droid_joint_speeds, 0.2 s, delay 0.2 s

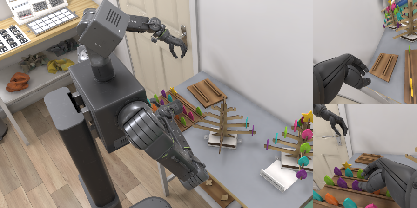R joints 23 12 -80 108 -19 -58 107, 348 174 76, 6 70 -71, 100 0 8, 14, tips 12 28 104, 18 55 105, 4 55 105, -10 61 102, -23 63 92. L joints 103 74 -125 91 -47 35 137, 517 358 182, -2 -21 -98, -82 57 -11, 14, tips 10 -28 104, 18 -55 105, 3 -54 105, -10 -61 102, -23 -63 92. Torso joints 844. Base. Camera -123 -820 1139, 27 68 -69, 87 -48 -13

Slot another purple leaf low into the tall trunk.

[-0.02, -0.03, 0.00, -0.09, -0.03, 0.06, 0.02, 0.82, 0.000, 0.000, 0.000, 0.000, 0.000, 0.000, 0.000, 0.000, 0.000, 0.000, 0.000, 0.000, 0.000, 0.000, 0.000, 0.00, 0.00, 0.00, 0.00, 0.00, 0.00, 0.00, 0.83, 0.000, 0.000, 0.000, 0.000, 0.000, 0.000, 0.000, 0.000, 0.000, 0.000, 0.000, 0.000, 0.000, 0.000, 0.000, 0.000, 0.000, 0.000, 0.00]
